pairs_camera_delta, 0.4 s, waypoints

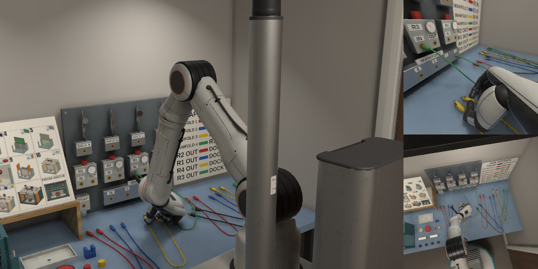R -173 323 1541, -40 73 56, 67 -19 72, 0, tips 25 51 153, 26 78 156, 9 61 96, -14 57 86, -30 57 77. Base. Camera 689, -1 -97 -25

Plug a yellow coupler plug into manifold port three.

position x=+0 y=-2 z=+0 rotation rx=+0.1 ry=+0.0 rz=+0.0 grip=+1 thumb thumb_x=+1 thumb_y=+10 thumb_z=-4 index index_x=+2 index_y=-11 index_z=-5 middle middle_x=+0 middle_y=+1 middle_z=-5 ring ring_x=+0 ring_y=+1 ring_z=-5 little little_x=+0 little_y=+1 little_z=-4
